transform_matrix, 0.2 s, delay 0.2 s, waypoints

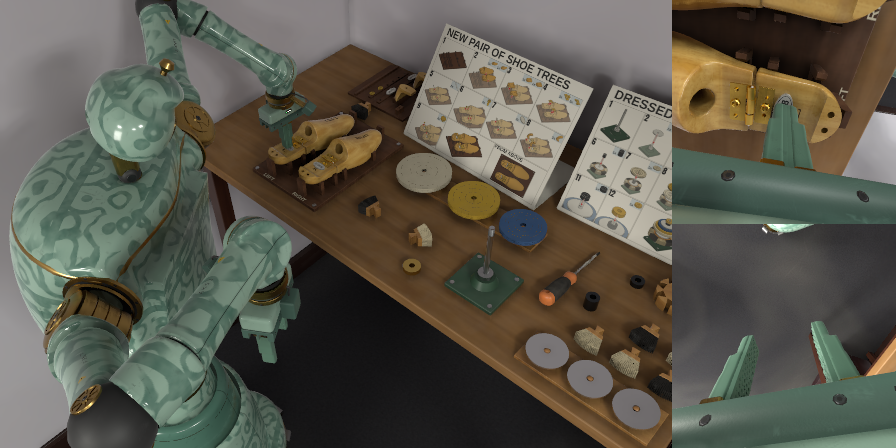R 338 -186 1120, -1 0 -100, 7 100 0, 53. L 203 535 929, 0 0 -100, -65 -76 0, 0. Base. Camera 563 -780 1982, -13 70 -71, 99 13 -6
right matrix: -0.997 0.075 -0.010 0.338 0.075 0.997 0.001 -0.186 0.010 0.000 -1.000 1.120; gripper: 0.053
left matrix: 0.764 -0.645 0.003 0.203 -0.645 -0.764 -0.003 0.535 0.004 0.001 -1.000 0.929; gripper: 0.000
base: 0.000 0.000 0.000

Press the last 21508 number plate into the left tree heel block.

right matrix: -0.996 0.084 -0.009 0.338 0.084 0.996 0.000 -0.185 0.009 -0.001 -1.000 1.119
left matrix: 0.764 -0.645 0.004 0.203 -0.645 -0.764 -0.003 0.535 0.005 -0.001 -1.000 0.917
base: 0.000 -0.001 0.000
